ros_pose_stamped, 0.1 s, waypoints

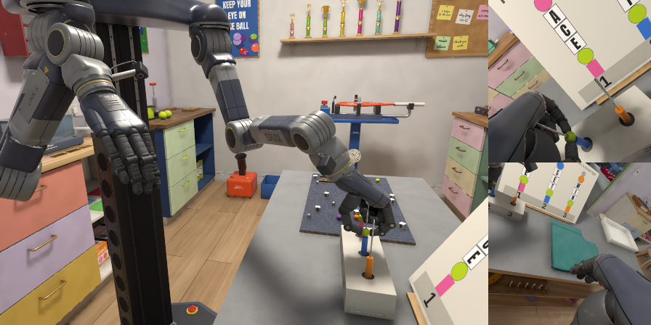R 355 -240 250, 0 0 -100, 100 0 0, 96, tips 15 -12 123, 21 106 124, 4 106 125, -13 107 122, -28 104 102. L 632 94 90, 0 0 -100, -89 -45 0, 3, tips 18 -33 106, 18 -59 108, 7 -44 68, -10 -41 61, -22 -40 55. Base. Camera 826 -493 412, -64 72 -28, 75 66 -2
right_pose: {position: {x: 0.3550, y: -0.2402, z: 0.2495}, orientation: {x: -0.708, y: -0.706, z: 0.000, w: 0.001}}
right_gripper: {position: 0.0960}
right_thumb: {thumb_x: 0.0149, thumb_y: -0.0120, thumb_z: 0.1231}
right_index: {index_x: 0.0211, index_y: 0.1056, index_z: 0.1242}
right_middle: {middle_x: 0.0040, middle_y: 0.1063, middle_z: 0.1253}
right_ring: {ring_x: -0.0125, ring_y: 0.1067, ring_z: 0.1216}
right_little: {little_x: -0.0282, little_y: 0.1043, little_z: 0.1022}
left_pose: {position: {x: 0.6324, y: 0.0939, z: 0.0900}, orientation: {x: -0.852, y: 0.523, z: -0.001, w: 0.000}}
left_gripper: {position: 0.0029}
left_thumb: {thumb_x: 0.0177, thumb_y: -0.0334, thumb_z: 0.1060}
left_index: {index_x: 0.0182, index_y: -0.0590, index_z: 0.1081}
left_middle: {middle_x: 0.0065, middle_y: -0.0436, middle_z: 0.0683}
left_ring: {ring_x: -0.0097, ring_y: -0.0408, ring_z: 0.0610}
left_little: {little_x: -0.0216, little_y: -0.0402, little_z: 0.0554}
base: {forward: 0.0000, left: 0.0000, turn_left: 0.000}

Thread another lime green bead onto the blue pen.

right_pose: {position: {x: 0.3550, y: -0.2399, z: 0.2495}, orientation: {x: -0.708, y: -0.706, z: 0.000, w: 0.001}}
left_pose: {position: {x: 0.6324, y: 0.0939, z: 0.0902}, orientation: {x: -0.852, y: 0.524, z: -0.001, w: 0.000}}
left_gripper: {position: 0.0049}
left_thumb: {thumb_x: 0.0177, thumb_y: -0.0314, thumb_z: 0.1059}
left_index: {index_x: 0.0181, index_y: -0.0611, index_z: 0.1081}
left_middle: {middle_x: 0.0064, middle_y: -0.0435, middle_z: 0.0688}
left_ring: {ring_x: -0.0097, ring_y: -0.0408, ring_z: 0.0609}
left_little: {little_x: -0.0214, little_y: -0.0403, little_z: 0.0554}
base: {forward: 0.0001, left: -0.0001, turn_left: -0.001}
